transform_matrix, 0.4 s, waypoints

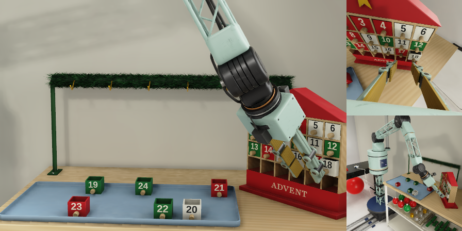R 1071 -55 119, 51 45 -74, 66 -75 0, 54. Base. Camera 796 -1362 448, -4 99 -15, 100 4 1
matrix: 0.550 0.662 0.510 1.071 0.488 -0.750 0.446 -0.055 0.677 0.003 -0.736 0.119; gripper: 0.054
base: 0.000 0.000 0.000

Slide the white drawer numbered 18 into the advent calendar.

matrix: 0.551 0.665 0.504 1.082 0.491 -0.747 0.448 -0.045 0.674 0.001 -0.738 0.120
